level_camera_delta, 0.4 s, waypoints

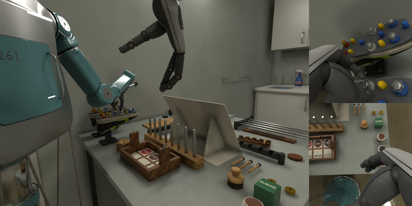R -20 -8 394, -68 66 32, 71 69 10, 96, tips 15 -12 123, 21 106 124, 4 106 125. L -242 227 1079, 1 100 1, 93 -1 -37, 11, tips 15 -28 125, 15 -66 125, 6 -43 74. Base. Camera 416, -1 18 98, 100 4 0

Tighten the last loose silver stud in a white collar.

R500500500500500500500t500500500i500500500 L502504498499477501499t500500500i501501500m500500500 B500500500
